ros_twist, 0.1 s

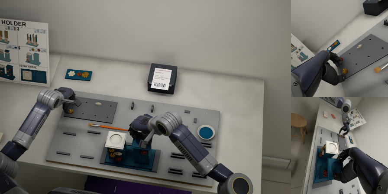R 510 -51 186, 1 0 -100, 50 87 0, 43, tips 15 18 124, 24 76 125, 6 76 125, -10 40 66, -21 39 59. L 681 297 69, 0 0 -100, -100 0 0, 35, tips 15 -22 124, 24 -71 125, 6 -71 125, -10 -40 66, -22 -40 59. Base. Camera -311 -239 1621, 57 12 -81, 18 -98 -2

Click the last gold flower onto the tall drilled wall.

right_twist: {linear: {x: 0.000, y: 0.000, z: 0.000}, angular: {x: 0.00, y: 0.00, z: 0.00}}
right_gripper: {position: 0.046}
right_thumb: {thumb_x: 0.000, thumb_y: 0.000, thumb_z: 0.000}
right_index: {index_x: 0.000, index_y: 0.000, index_z: 0.000}
right_middle: {middle_x: 0.000, middle_y: 0.000, middle_z: 0.000}
right_ring: {ring_x: 0.000, ring_y: 0.000, ring_z: 0.000}
right_little: {little_x: 0.000, little_y: 0.000, little_z: 0.000}
left_twist: {linear: {x: 0.005, y: -0.003, z: -0.005}, angular: {x: 0.00, y: 0.00, z: 0.00}}
left_gripper: {position: 0.035}
left_thumb: {thumb_x: 0.000, thumb_y: 0.000, thumb_z: 0.000}
left_index: {index_x: 0.000, index_y: 0.000, index_z: 0.000}
left_middle: {middle_x: 0.000, middle_y: 0.000, middle_z: 0.000}
left_ring: {ring_x: 0.000, ring_y: 0.000, ring_z: 0.000}
left_little: {little_x: 0.000, little_y: 0.000, little_z: 0.000}
cmd_vel: {linear: {x: 0.000, y: 0.000}, angular: {z: 0.00}}
